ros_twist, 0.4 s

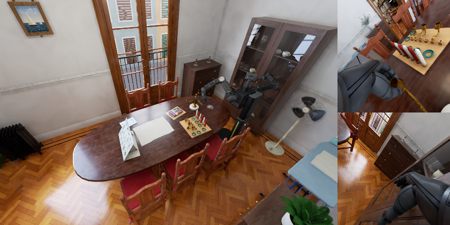R 215 -645 342, 0 0 -100, 100 0 0, 81, tips 13 -10 103, 18 89 104, 3 90 105, -11 90 102, -24 88 86. L 379 401 198, 2 1 -100, 96 -29 2, 18, tips 13 -24 104, 20 -54 105, 5 -54 105, -8 -36 47, -18 -35 43. Base. Camera -795 1778 1497, 63 -41 -66, -52 -85 3

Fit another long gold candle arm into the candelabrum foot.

right_twist: {linear: {x: 0.000, y: 0.001, z: 0.001}, angular: {x: 0.00, y: 0.00, z: 0.00}}
right_gripper: {position: 0.081}
right_thumb: {thumb_x: 0.000, thumb_y: 0.000, thumb_z: 0.000}
right_index: {index_x: 0.000, index_y: 0.000, index_z: 0.000}
right_middle: {middle_x: 0.000, middle_y: 0.000, middle_z: 0.000}
right_ring: {ring_x: 0.000, ring_y: 0.000, ring_z: 0.000}
right_little: {little_x: 0.000, little_y: 0.000, little_z: 0.000}
left_twist: {linear: {x: 0.037, y: 0.010, z: -0.010}, angular: {x: 0.00, y: 0.01, z: -0.02}}
left_gripper: {position: 0.003}
left_thumb: {thumb_x: 0.000, thumb_y: 0.000, thumb_z: 0.000}
left_index: {index_x: 0.000, index_y: 0.000, index_z: 0.000}
left_middle: {middle_x: 0.000, middle_y: 0.000, middle_z: 0.000}
left_ring: {ring_x: 0.000, ring_y: 0.000, ring_z: 0.000}
left_little: {little_x: 0.000, little_y: 0.000, little_z: 0.000}
cmd_vel: {linear: {x: 0.000, y: 0.000}, angular: {z: 0.000}}
